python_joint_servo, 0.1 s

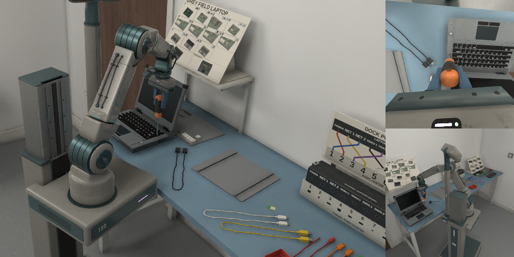R joints -89 26 18 95 -6 63 24, -56 496 202, -2 -5 -100, -100 10 2, 31. Torso joints 490. Base. Camera 963 -824 1013, -47 74 -48, 82 57 8
arm.servo_j([-1.554, 0.461, 0.311, 1.649, -0.113, 1.096, 0.417])
arm.gripper.move(0.031)
torso.move(0.490)
base.move(0.000, 0.000, 0.000)

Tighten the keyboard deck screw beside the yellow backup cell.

arm.servo_j([-1.626, 0.436, 0.205, 1.682, -0.062, 1.049, 0.894])
arm.gripper.move(0.022)
